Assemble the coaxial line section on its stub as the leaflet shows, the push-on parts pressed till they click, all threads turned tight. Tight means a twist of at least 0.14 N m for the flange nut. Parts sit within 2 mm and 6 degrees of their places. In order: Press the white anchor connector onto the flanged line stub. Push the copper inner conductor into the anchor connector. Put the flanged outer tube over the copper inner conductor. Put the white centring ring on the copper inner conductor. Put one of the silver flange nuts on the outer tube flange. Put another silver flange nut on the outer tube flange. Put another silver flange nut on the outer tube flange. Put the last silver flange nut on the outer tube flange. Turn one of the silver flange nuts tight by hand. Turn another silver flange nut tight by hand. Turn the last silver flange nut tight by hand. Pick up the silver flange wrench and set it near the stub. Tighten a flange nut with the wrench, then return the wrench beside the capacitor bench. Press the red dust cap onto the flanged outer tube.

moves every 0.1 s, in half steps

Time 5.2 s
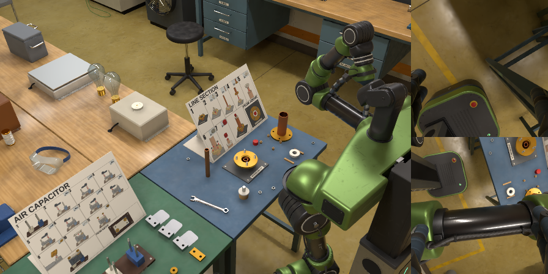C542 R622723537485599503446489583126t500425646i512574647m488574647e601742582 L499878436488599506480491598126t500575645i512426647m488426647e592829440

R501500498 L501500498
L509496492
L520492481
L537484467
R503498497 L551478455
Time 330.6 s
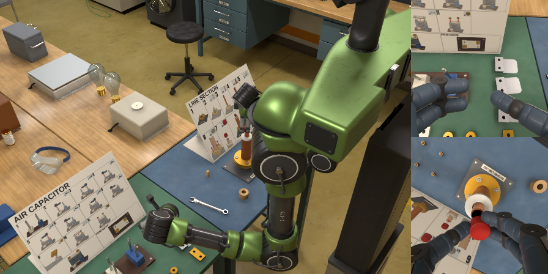C542 R534775567501600509488509401014t500482644i512511646m488516646e599754501 L449782457455576547573501569023t500521629i512480631m488480630e546754410

R516500494509500498500
R514500496509500498500
R509504497
R505504497
R502506499
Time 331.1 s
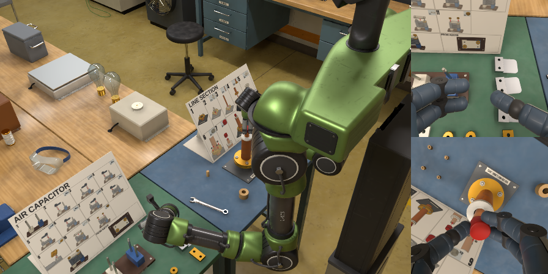C542 R537776566502599514489514402014t500482644i512511646m488516646e602754499 L449782457455576547573501569023t500521629i512480631m488480630e546754410

R502506501
R503504503
R503502505
R505500506
R503500505
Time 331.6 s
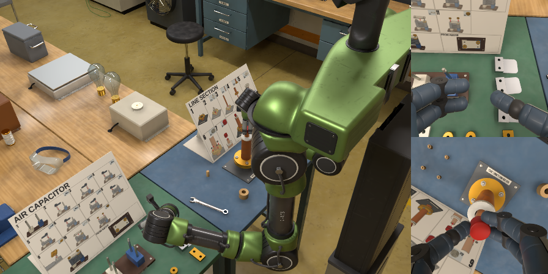C542 R537777567502599514489514402014t500482644i512511646m488516646e602754499 L449782457455576547573501569023t500521629i512480631m488480630e546754410

R503500505499500502500
R503500503498500501500
R503500503496500501500
R502500501494500500500
R502500501494500500500
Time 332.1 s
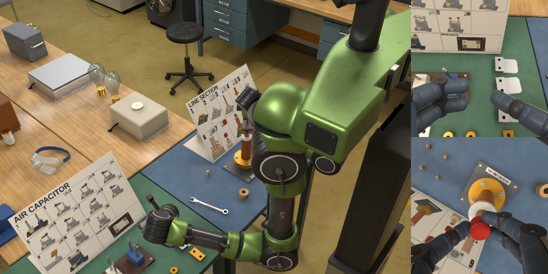C542 R537777567501599511488511401014t500482644i512511646m488516646e602754500 L449782457455576547573501569023t500521629i512480631m488480630e546754410

R502498501496500501500
R502498501496500501500
R502498501496500501500
R504500501494500500500
R504500501494500500500
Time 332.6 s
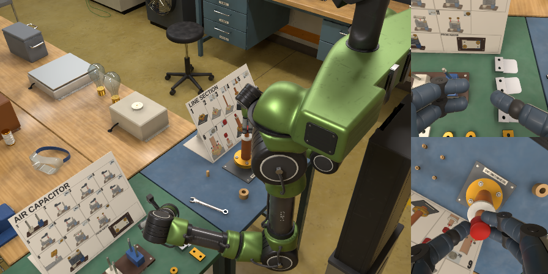C542 R537777568501600507488507401014t500482644i512511646m488516646e601754501 L449782457455576547573501569023t500521629i512480631m488480630e546754410

R502498501495500503500
R502498501495500503500
R504498501496500501500
R504500501494500500500
R502500501
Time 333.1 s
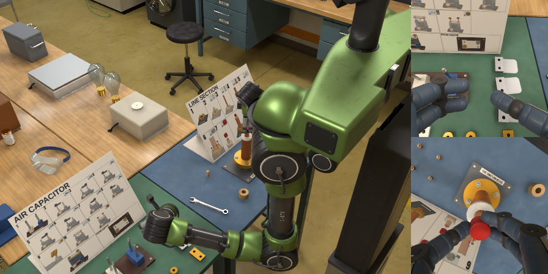C542 R537777568500600503488503401014t500482644i512511646m488516646e600754502 L449782457455576547573501569023t500521629i512480631m488480630e546754410

R502500501496500501500
R502500501496500501500t500521491m500477489
R502500501494500500500
R502500501494500500500
R502500501494500500500
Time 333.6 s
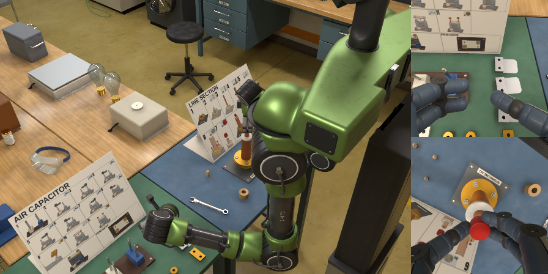C542 R537777568500600498488498401014t500482644i512510646m488516646e599753503 L449782457455576547573501569023t500521629i512480631m488480630e546754410

R502498501495500503500
R502498501495500503500
R502498501496500501500
R502500501496500501500
R501502498
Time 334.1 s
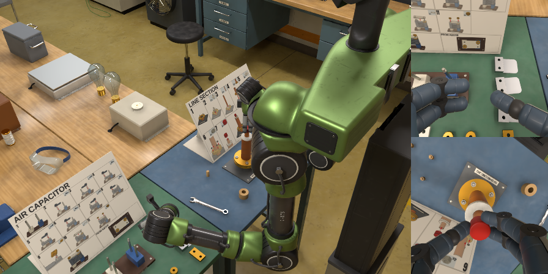C542 R537777568499600494488494401014t500482644i512510646m488516646e598753504 L449782457455576547573501569023t500521629i512480631m488480630e546754410

R501504496
hold
hold
hold
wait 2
R501504498
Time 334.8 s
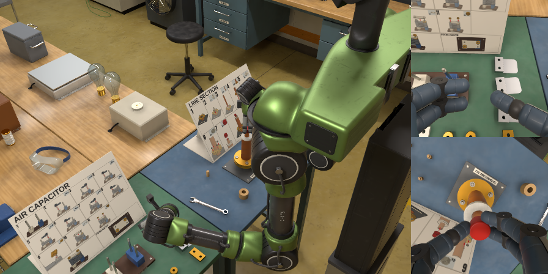C542 R537778568499600494488494401014t500482644i512510646m488516646e598753504 L449782457455576547573501569023t500521629i512480631m488480630e546754410

R501510498
R502514499
R502514499
R502512499
R502512499
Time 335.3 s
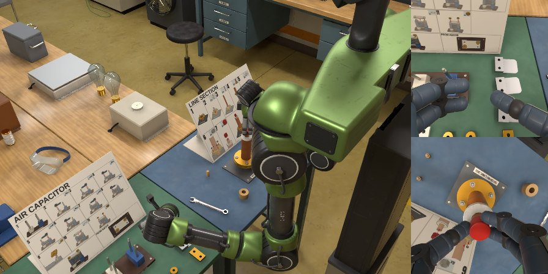C542 R537780568499600494489494401014t500482644i512510646m488516646e599753503 L449782457455576547573501569023t500521629i512480631m488480630e546754410

R502514499
R502518499498500499500
hold
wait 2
R502510499
R502504499t500523489i500483492m500480492
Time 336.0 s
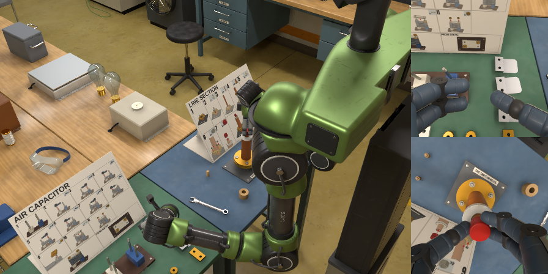C542 R537781568499600494489493401014t500482644i512510645m488516646e599753503 L449782457455576547573501569023t500521629i512480631m488480630e546754410

R502500499
R502496499
R502496499
R502496499
hold
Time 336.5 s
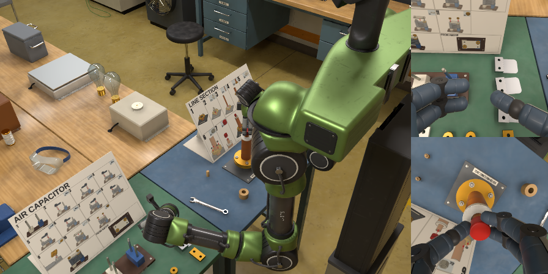C542 R537780568499600493489493401014t500482644i512510646m488516646e599753504 L449782457455576547573501569023t500521629i512480631m488480630e546754410

hold
R502498499
R502502499t500517493i500487494m500484494
Rt500506498i500495498m500494498
Rt500499500i500501500m500501500
Rt500498500i500502500m500502500
Rt500497500i500503500m500503500
Rt500497500i500504500m500504500
Rt500487501i500518500m500511500
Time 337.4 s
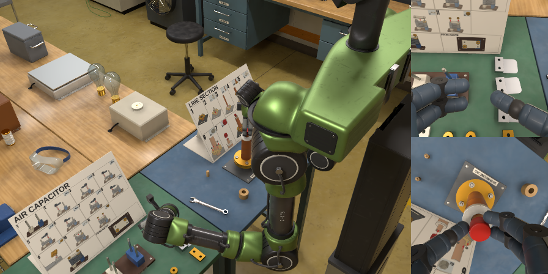C542 R537781568499600493489493401022t500478644i512514646m488520646e599753503 L449782457455576547573501569023t500521629i512480631m488480630e546754410

Rt500490501i500516500
Rt500494501i500512500
hold
R502496499
R502478501
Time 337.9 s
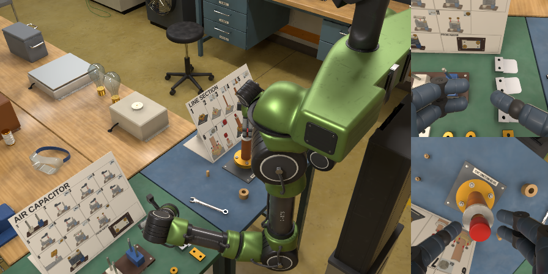C542 R537781568499600493489493401043t500469645i512529646m488530647e599753503 L449782457455576547573501569023t500521629i512480631m488480630e546754410

R500460500499502502500t500495500i500505500m500505500
R499444502497510510500t500492500i500508500m500508500
R501442502492524519500
R502460507486542531500m500505500
R503484509481560542500t500498500
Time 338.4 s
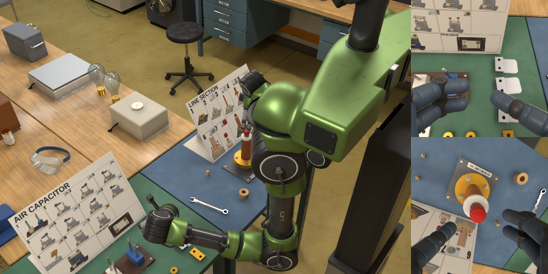C542 R536771568488599490476487404058t500462645i512537646m488537647e597753506 L449782457455576547573501569023t500521629i512480631m488480630e546754410

R504502514479570550500
R506510516477574549500
R509510517475576549500
R511508518471576546500i500501501
R514508517470576543500
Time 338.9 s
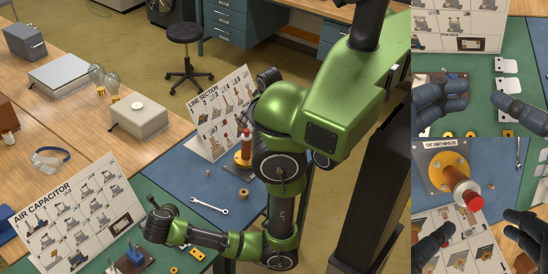C542 R536772572446584492439455435059t500461645i512538646m488538647e604754503 L449782457455576547573501569023t500521629i512480631m488480630e546754410

R516508515469578541500
R521508513465578540500
R524508509462578536500
R527510506460576534500
R529512502457576533500
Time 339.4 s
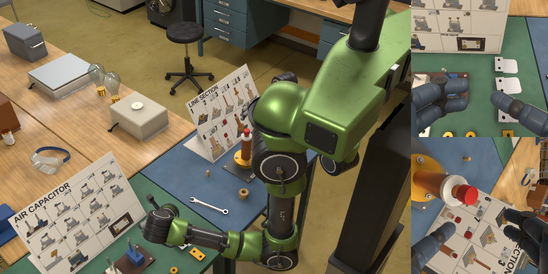C542 R540773576424564512435425492060t500461645i512538647m488538647e610755497 L449782457455576547573501569023t500521629i512480631m488480630e546754410

R532512499455576530500
R532512497453574530500
R535512496450574527500
R537514496448574526500
R537514495447572524500
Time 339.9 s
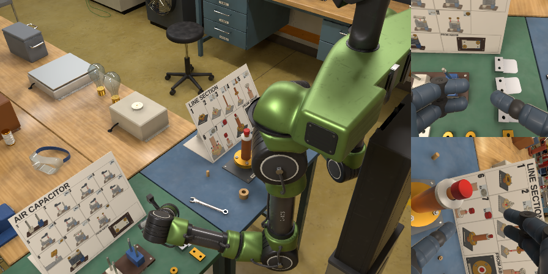C542 R547776576425556535467422553060t500461645i512538647m488538647e613754488 L449782457455576547573501569023t500521629i512480631m488480630e546754410

R539516489445570523500
R538514486441570522500
R539514483439568521500
R537514480438566519500
R539514476436564518500
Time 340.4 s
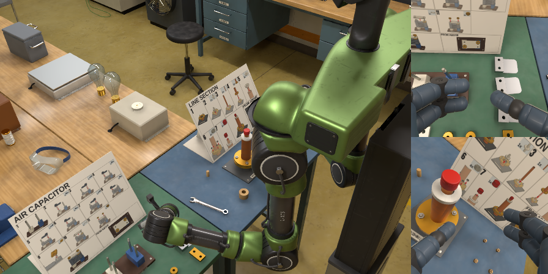C542 R556780573438564546518454587060t500461645i512538647m488538647e614754481 L449782457455576547573501569023t500521629i512480631m488480630e546754410

R537512476437562516500
R536510478441558516500
R531508482450546514500
R523506486464534510500
R515504492479520506500
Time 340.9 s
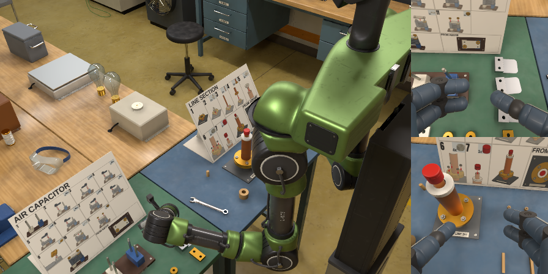C542 R563782569448576539556496583060t500461645i512538647m488538647e613753477 L449782457455576547573501569023t500521629i512480631m488480630e546754410

hold
R502500499498502501500
hold
hold
R513494506500506500500t500496500i500504500m500504500
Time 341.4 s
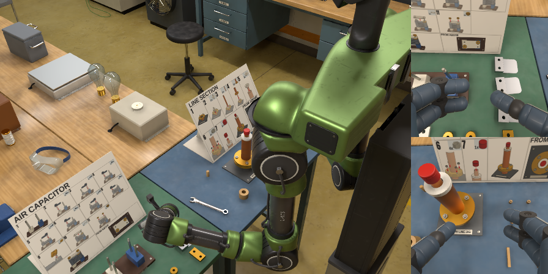C542 R564783569449577538559500580060t500461645i512538647m488538647e613753477 L449782457455576547573501569023t500521629i512480631m488480630e546754410

R525488514500514500500t500487500i500512500m500513500
R541480523500524500500t500483500i500517500m500517500
R553476531500532500500
R562472538500536500500
R562472538501538498500
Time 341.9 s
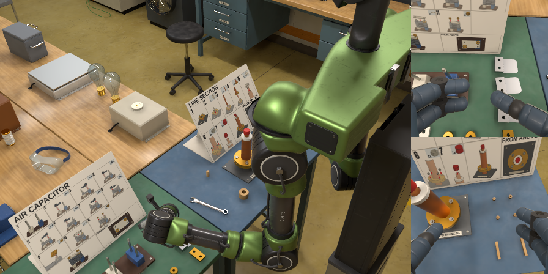C542 R573779575456577546573500568093t500444645i512555647m488554647e612753476 L449782457455576547573501569023t500521629i512480631m488480630e546754410

R553476533502532499500
R539482524502524499500
R523490513500514500500
R511494505
hold
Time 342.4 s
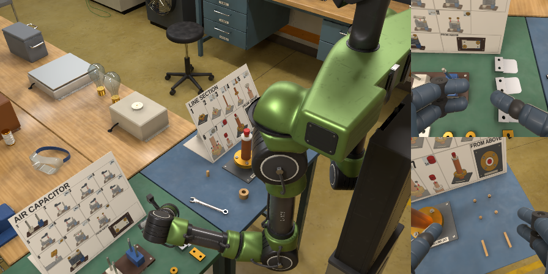C542 R581775580465577553584500555094t500444645i512555647m488555647e610753477 L449782457455576547573501569023t500521629i512480631m488480630e546754410

hold
hold
hold
hold
hold
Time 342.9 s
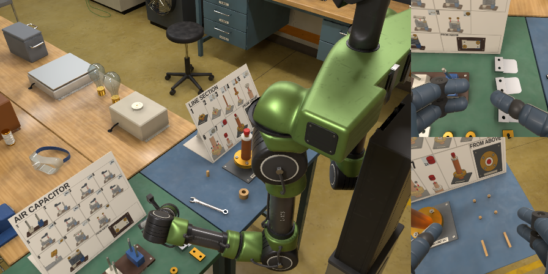C542 R581775580465577553584500555094t500444645i512555647m488555647e610753477 L449782457455576547573501569023t500521629i512480631m488480630e546754410

hold
hold
hold
hold
hold
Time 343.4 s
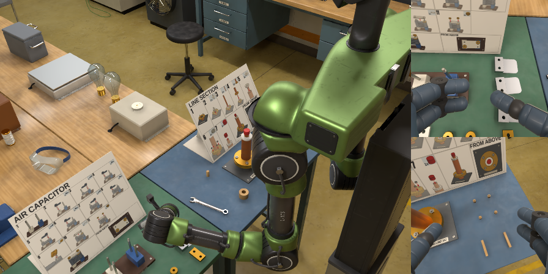C542 R581775580465577553584500555094t500444645i512555647m488555647e610753477 L449782457455576547573501569023t500521629i512480631m488480630e546754410

done
